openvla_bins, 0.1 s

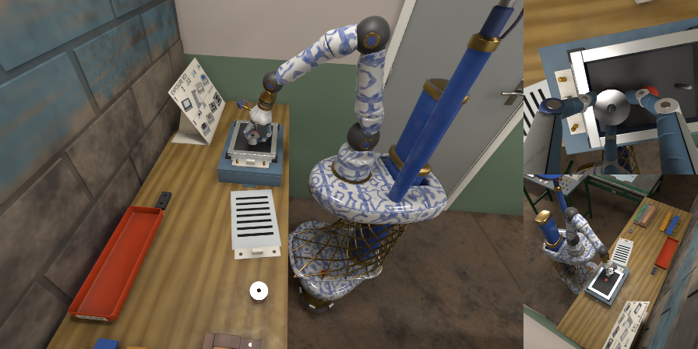R -35 -158 1076, -30 65 70, 68 -37 63, 44, tips 0 -29 145, 27 15 146, -26 15 145. Base. Camera 1612, 3 -73 -68

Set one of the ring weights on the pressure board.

128 130 129 128 128 128 52 128 128 128 128 128 128 128 128 128 128 128 128
